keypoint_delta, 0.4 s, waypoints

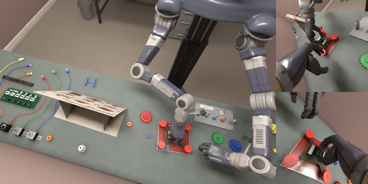R 247 853 180, 0 100 0, -14 0 -99, 29, tips 16 24 124, 24 69 125, 6 69 125, -10 40 66, -22 39 60. L 391 807 84, 0 100 0, 85 0 -53, 54, tips 15 -12 124, 24 -81 125, 6 -81 125, -10 -40 66, -21 -39 60. Base. Camera 921, 3 88 47, 100 -3 0

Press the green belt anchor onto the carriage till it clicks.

R500504500501500504499500496t500500500i500500500m500499500r500500500l500500500 L499500500504500497498500504t500500500i500499500m500500500r500500500l501500499 B500499500
